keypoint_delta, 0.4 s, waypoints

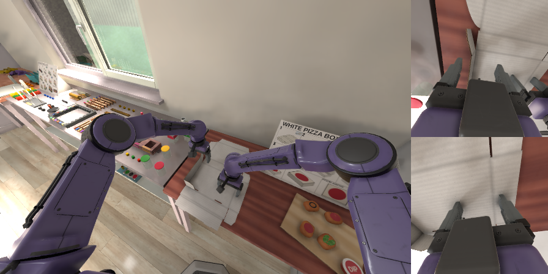R 115 652 331, 0 100 1, 88 0 -48, 86. L -21 589 481, 10 99 4, 87 -7 -49, 77. Base. Camera 667, 0 67 74, 100 0 0

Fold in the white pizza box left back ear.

R500514500504500498496500502 L514549549526489515520499522
